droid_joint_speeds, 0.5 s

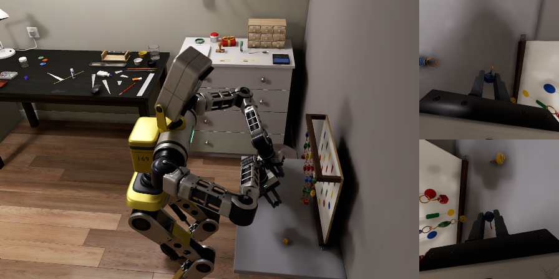R joints 83 25 -100 113 46 -91 -18, 459 -78 82, 54 -15 -83, -80 -39 -45, 21. L joints 81 37 -98 111 51 -75 -24, 481 114 65, 47 0 -89, 85 -28 45, 21. Torso joints 310. Base. Camera 333 -1134 1205, -10 79 -61, 99 11 -3

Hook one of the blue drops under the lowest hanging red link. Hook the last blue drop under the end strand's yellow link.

[-0.06, 0.14, 0.09, 0.11, -0.23, -0.03, 0.61, 0.85, 0.04, -0.09, -0.20, 0.12, -0.56, -0.02, -0.13, 0.86, 0.001, 0.000, 0.000, 0.000]
